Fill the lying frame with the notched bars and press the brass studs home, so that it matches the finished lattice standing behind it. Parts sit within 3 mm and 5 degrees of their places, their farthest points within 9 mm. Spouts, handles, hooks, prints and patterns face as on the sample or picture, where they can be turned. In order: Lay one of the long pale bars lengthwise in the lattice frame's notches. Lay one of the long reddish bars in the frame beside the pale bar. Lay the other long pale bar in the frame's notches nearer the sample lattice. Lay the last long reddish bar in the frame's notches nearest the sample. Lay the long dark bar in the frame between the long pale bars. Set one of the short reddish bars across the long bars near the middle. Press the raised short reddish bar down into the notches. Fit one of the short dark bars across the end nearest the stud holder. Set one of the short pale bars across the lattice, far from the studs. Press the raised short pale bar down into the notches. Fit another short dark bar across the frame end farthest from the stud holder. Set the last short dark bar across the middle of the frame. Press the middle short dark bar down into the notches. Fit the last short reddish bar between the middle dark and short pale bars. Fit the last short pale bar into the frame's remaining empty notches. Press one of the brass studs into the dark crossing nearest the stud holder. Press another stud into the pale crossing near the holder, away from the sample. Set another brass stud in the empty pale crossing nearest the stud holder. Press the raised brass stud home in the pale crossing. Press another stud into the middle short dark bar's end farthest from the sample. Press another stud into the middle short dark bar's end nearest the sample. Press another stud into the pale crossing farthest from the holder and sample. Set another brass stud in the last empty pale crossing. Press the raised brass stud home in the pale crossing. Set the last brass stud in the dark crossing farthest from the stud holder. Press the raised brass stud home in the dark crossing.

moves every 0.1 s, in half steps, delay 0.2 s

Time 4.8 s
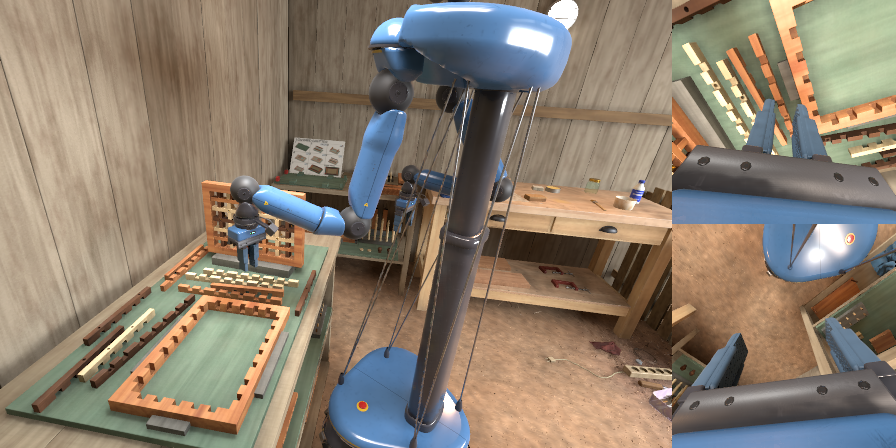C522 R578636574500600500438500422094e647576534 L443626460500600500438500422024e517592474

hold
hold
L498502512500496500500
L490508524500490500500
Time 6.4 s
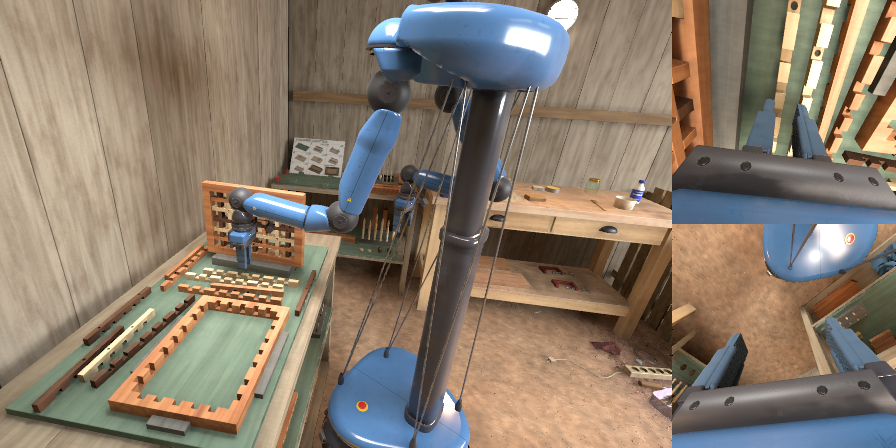C522 R578636574500600500438500422094e647576534 L431645495500600500484500401024e509590481

L500498500502500500500
hold
hold
L500516498
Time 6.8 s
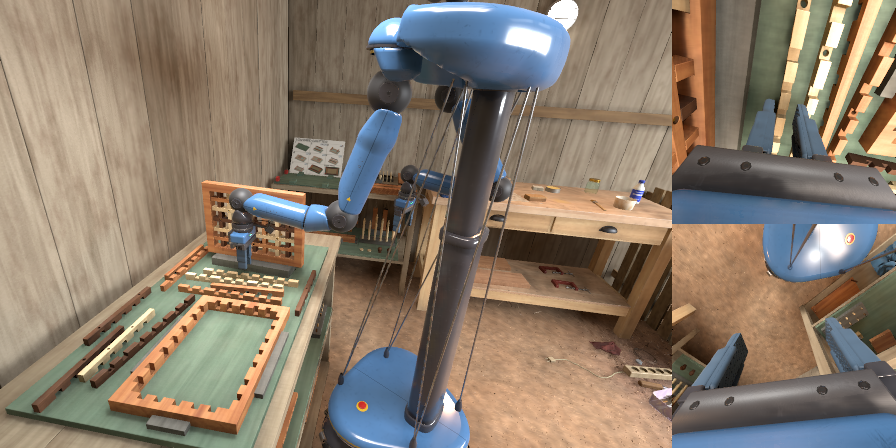C522 R578636574500600500438500422094e647576534 L430645496500600500485500401024e509590481

L498530498
L500538500
L500536500
L500534500
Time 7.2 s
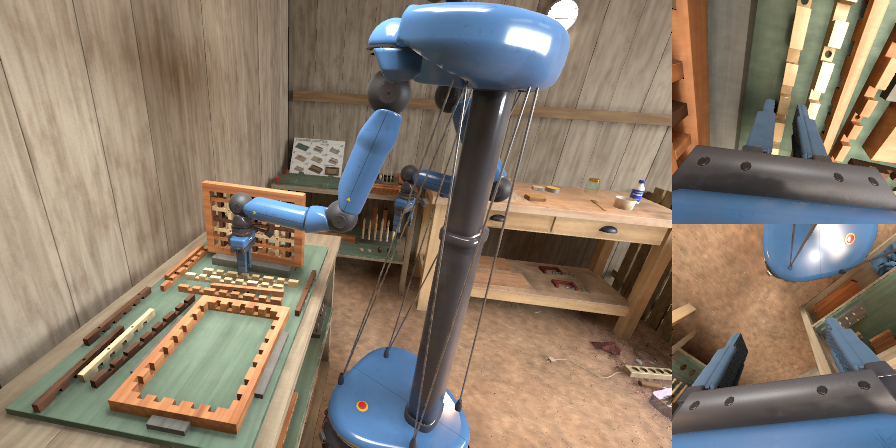C522 R578636574500600500438500422094e647576534 L430650496500600500485500401024e509590481

L500528500
L500516500
hold
hold
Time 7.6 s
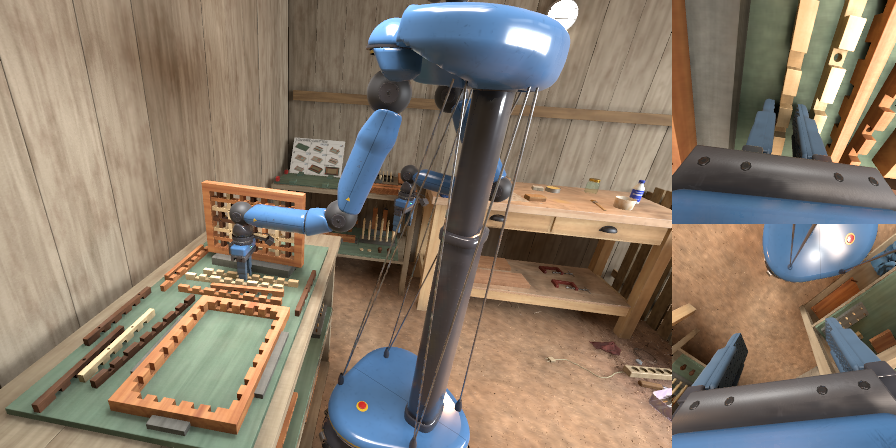C522 R578636574500600500438500422094e647576534 L430657496500600500485500401024e508590481

L500498500500500500476
hold
L500500500
hold
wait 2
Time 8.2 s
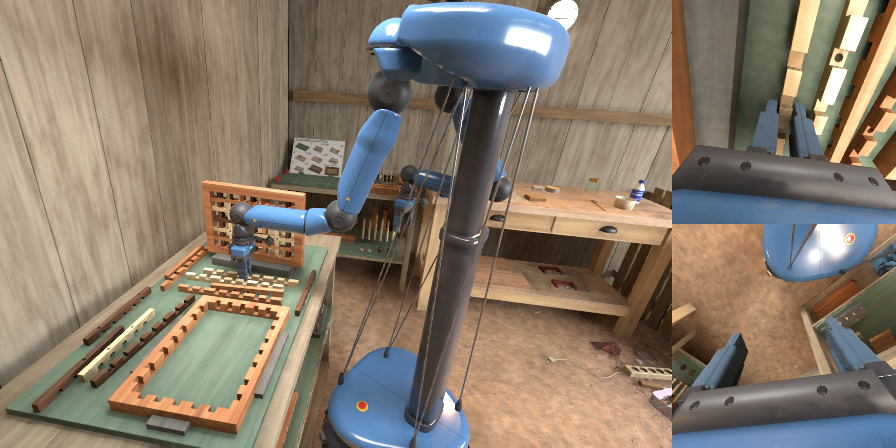C522 R578636574500600500438500422094e647576534 L430657496500600500485500401014e508590481

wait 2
L500482500
L500462498500498500500
L502450496500492500500
L504446490500482500500
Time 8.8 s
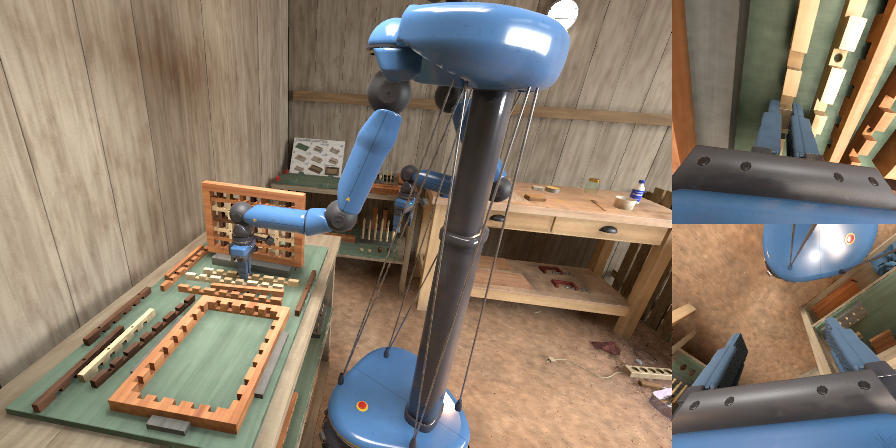C522 R578636574500600500438500422094e647576534 L430656496500600500485500401013e508590481

L504452472500472500500
L506462450500466498500
L510474432500464498500
L512482418498462500500
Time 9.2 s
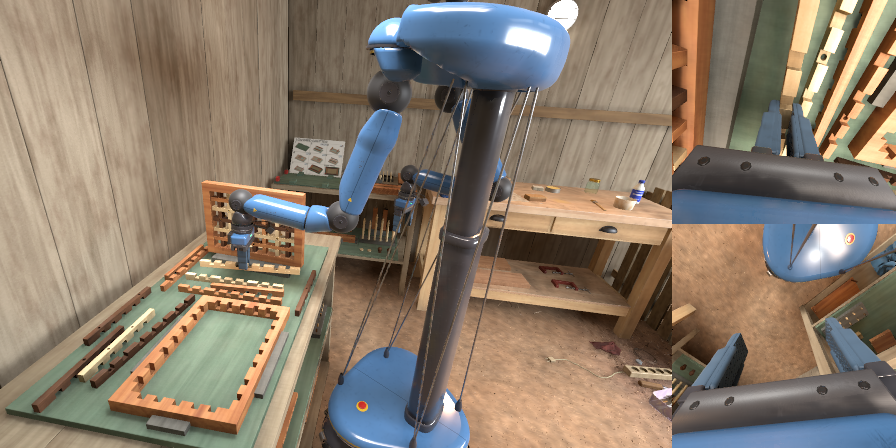C522 R578636574500600500438500422094e647576534 L431645493499600500498500400013e510590480

L514488408498462500500
L514490404500462500500
L514492406500462500500
L514496408498462500500
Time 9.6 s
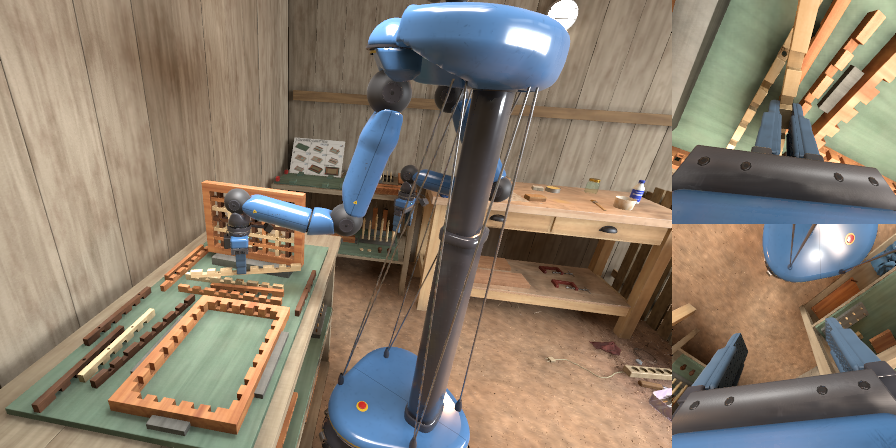C522 R578636574500600500438500422094e647576534 L433640475500600500526500403013e512591476

L514498410498462500500
L512498414500462500500
L512500418500464500500
L512502420498464498500
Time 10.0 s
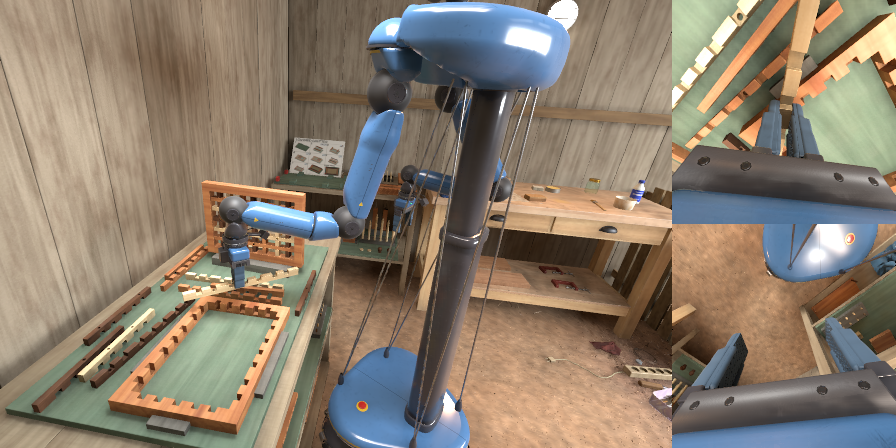C522 R578636574500600500438500422094e647576534 L436639455500600500553500415013e514591472

L510502422498462498500
L510504424500462500500
L512506424500462500500
L512508424498462500500
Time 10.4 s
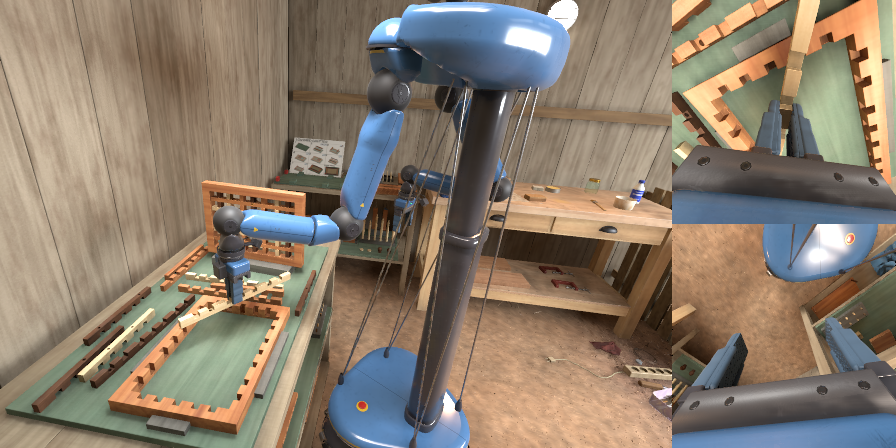C522 R578636574500600500438500422094e647576534 L438639437500600500575500434013e511590467

L510512422498462500500
L512514424500464500500
L510516426500464500500
L510520432498466500500
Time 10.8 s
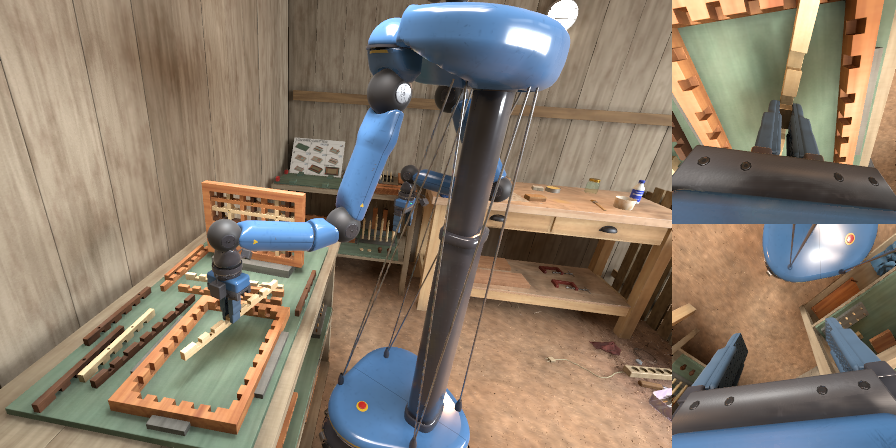C522 R578636574500600500438500422094e647576534 L441642420500600500591500458013e509589461

L508518448498474500500
L506512464498484500500
L502506482500492500500
L500500496
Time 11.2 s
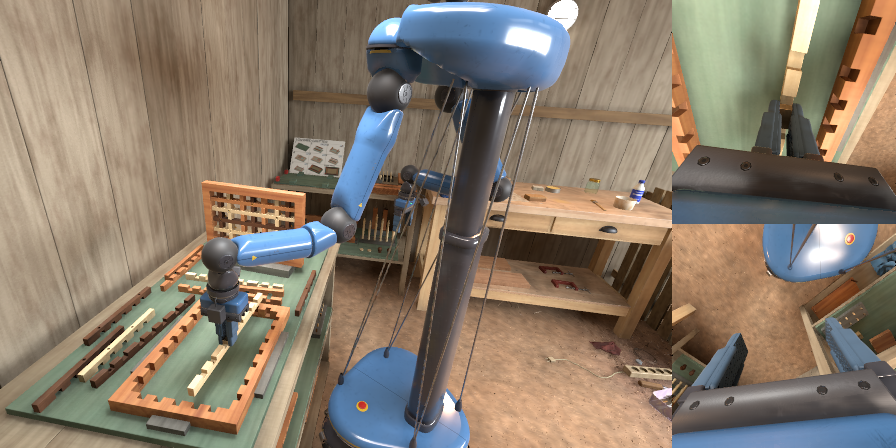C522 R578636574500600500438500422094e647576534 L443646405500600500598500481013e506586455

hold
hold
L502504504502500500500
L502510504506500500500
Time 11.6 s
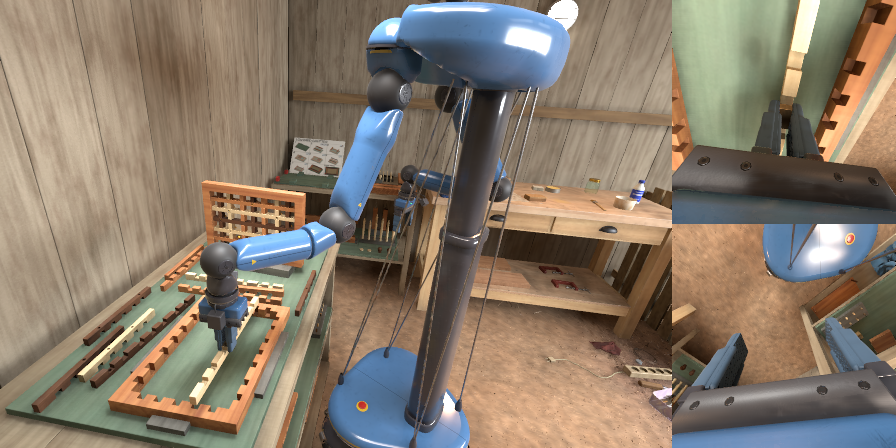C522 R578636574500600500438500422094e647576534 L443647403500600500599500485013e505586453

L502512504
L500512500
L500512498
L500510496
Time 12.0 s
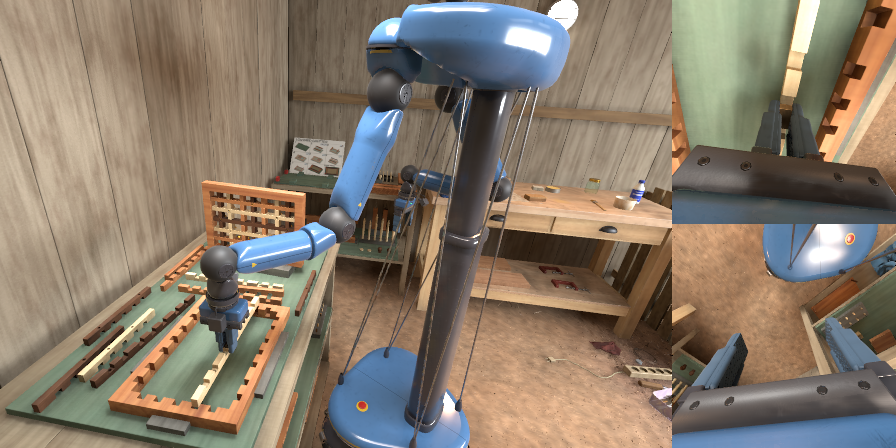C522 R578636574500600500438500422094e647576534 L444648404500600503599500485013e505585453

L500518496498500500500
L500528498496500502500
L502534500
L502534502
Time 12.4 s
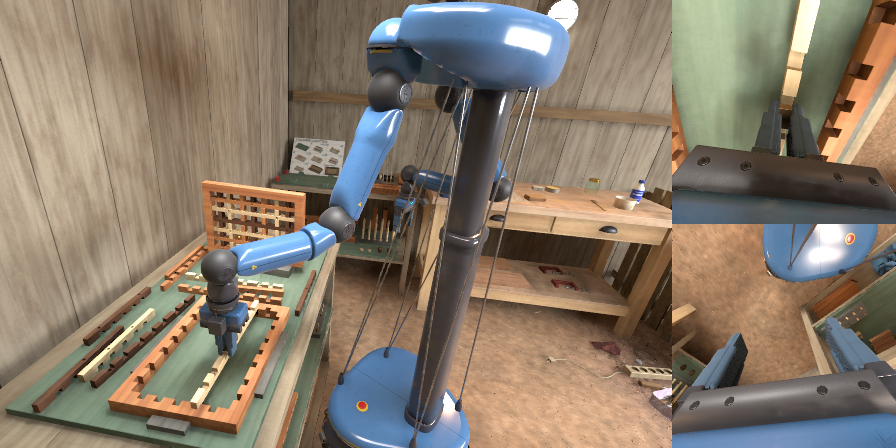C522 R578636574500600500438500422094e647576534 L443651403500600501599500485013e505585453

L502524502
hold
hold
hold
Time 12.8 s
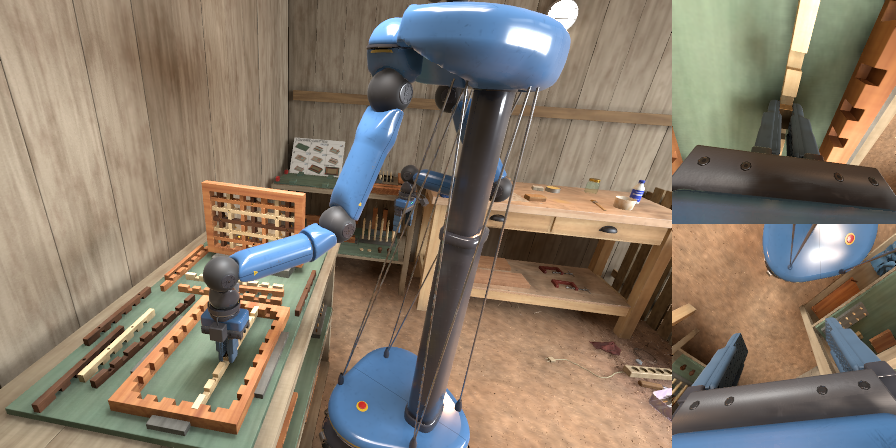C522 R578636574500600500438500422094e647576534 L443655403499600500599501485013e505585453

L502510502500500498511
L502504502
L502502502
hold
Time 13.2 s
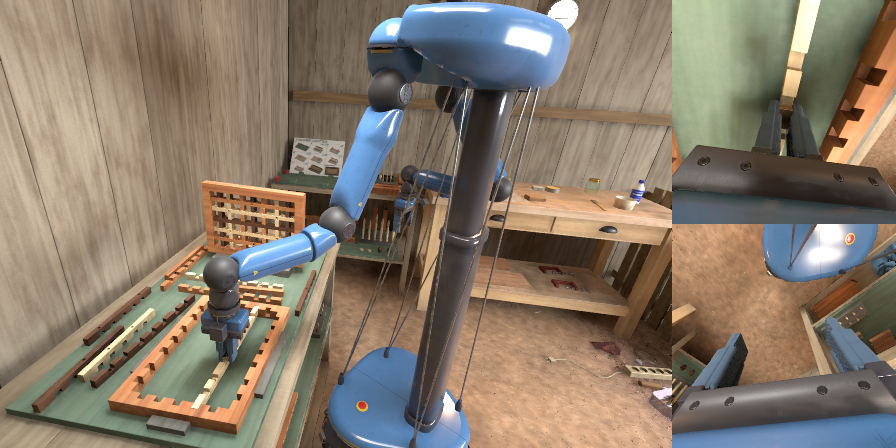C522 R578636574500600500438500422094e647576534 L443655403499600500599501485013e505585453

hold
L500494500
L500480500
L500464500500502500500
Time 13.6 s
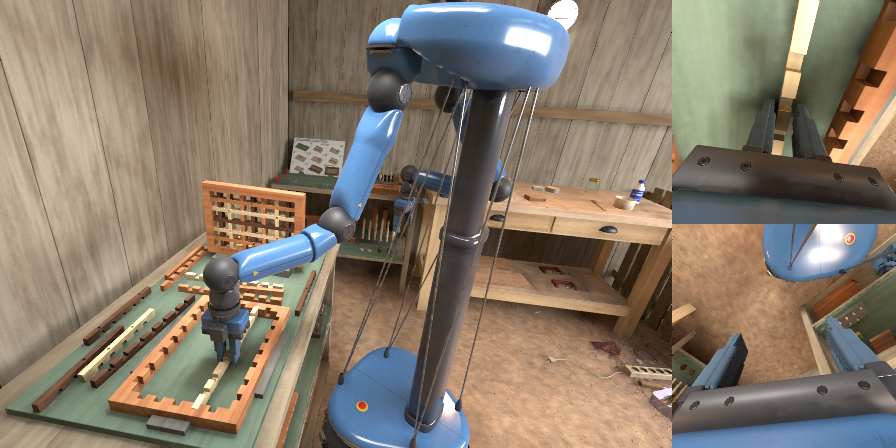C522 R578636574500600500438500422094e647576534 L444655404500600500599500485024e505586453

L498454502500510500500
L496450508500520500500
L492456524500528500500
L486464538500534500500
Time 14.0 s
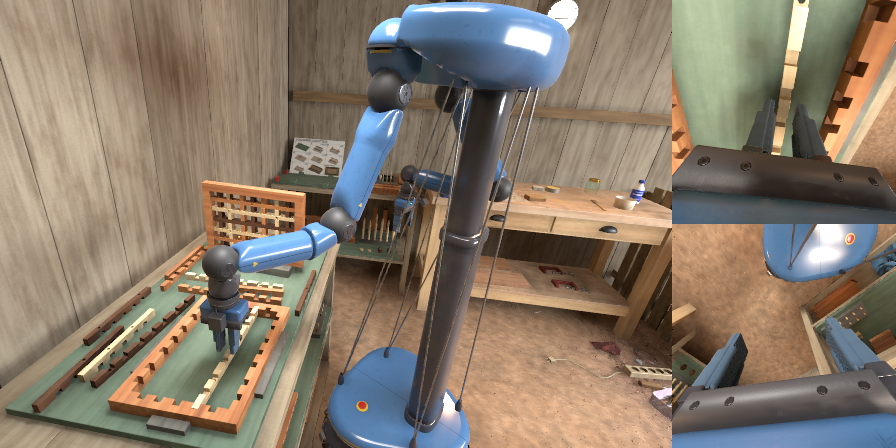C522 R578636574500600500438500422094e647576534 L443647404500600500598500480024e506586454

L482476550500536500500
L480484560500538500500
L476488566500538500500
L474492568500538500500
